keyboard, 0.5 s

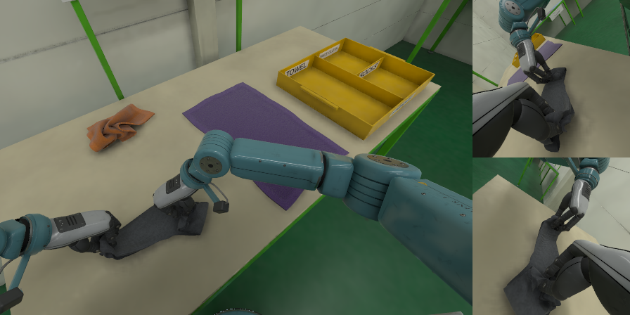R -140 519 235, 0 100 0, -99 0 -13, 0, tips 15 32 125, 20 48 125, 5 47 126. L -275 502 159, 0 100 0, -74 0 -68, 1, tips 14 -33 125, 20 -49 125, 4 -49 125. Base. Head -5 52. Camera 554, 0 79 62, 100 0 0

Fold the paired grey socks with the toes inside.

R> a10 f1 s1 z29 thumb -1 -22 5 index 1 29 4 middle -1 24 2 L> x1
